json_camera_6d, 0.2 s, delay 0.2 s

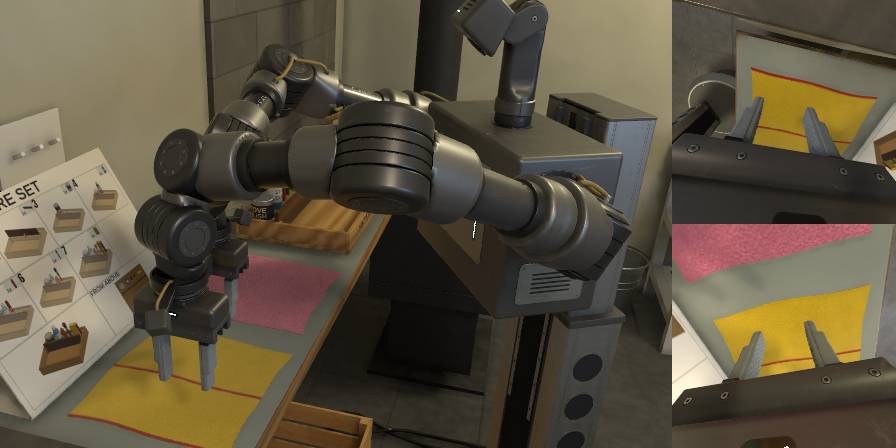R -202 137 1075, -3 92 40, 95 15 -26, 50. L -196 197 854, -3 91 40, -95 -15 26, 50. Base. Camera 638, 3 -92 -40
{"right": {"position": [-0.202, 0.137, 1.075], "rotation": [0.298, -0.371, 0.879, 0.954, 0.146, -0.262], "gripper": 0.050}, "left": {"position": [-0.196, 0.197, 0.854], "rotation": [-0.298, 0.378, -0.877, -0.954, -0.148, 0.260], "gripper": 0.050}, "base": [0.000, 0.000, 0.000]}

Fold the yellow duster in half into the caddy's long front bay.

{"right": {"position": [-0.200, 0.140, 1.073], "rotation": [0.290, -0.372, 0.882, 0.956, 0.143, -0.255], "gripper": 0.050}, "left": {"position": [-0.219, 0.204, 0.874], "rotation": [-0.298, 0.378, -0.877, -0.954, -0.148, 0.260], "gripper": 0.050}, "base": [0.000, 0.000, 0.000]}
